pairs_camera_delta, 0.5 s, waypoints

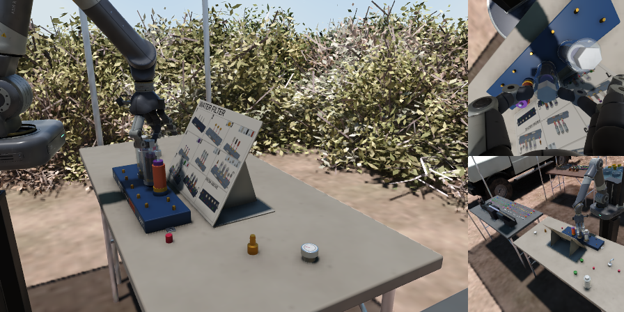R -278 -38 1214, 1 95 31, 31 -30 90, 41, tips 0 -34 157, 30 122 159, 0 31 160, -30 125 157. Base. Camera 518, -2 -95 -31

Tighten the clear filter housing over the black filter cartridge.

position x=+0 y=+2 z=+1 rotation rx=+0.0 ry=+0.1 rz=+0.0 grip=-29 thumb thumb_x=+0 thumb_y=+14 thumb_z=-4 index index_x=+0 index_y=-5 index_z=+4 middle middle_x=+0 middle_y=-21 middle_z=-7 ring ring_x=+0 ring_y=-7 ring_z=+6 | base forward=+0 left=+0 turn_left=+0.0
